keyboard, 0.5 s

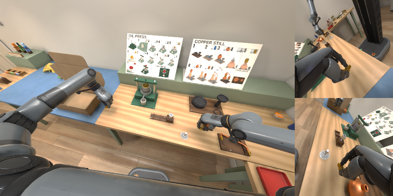R 328 564 250, 0 100 0, -70 0 72, 2, tips 16 32 124, 24 57 125, 6 44 65, -13 41 58. L -277 557 410, 0 100 0, -90 0 44, 4, tips 18 -32 123, 25 -60 125, 6 -44 67, -13 -42 59. Base. Camera 645, 0 76 65, 100 0 0

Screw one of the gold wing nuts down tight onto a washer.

R> a38 r38 w89 x2 middle 0 1 0 ring 0 1 -1 L> d88 r66 w52 q24 x4 thumb -1 -3 -1 index -1 2 0 middle 0 0 -1 ring 0 0 -1
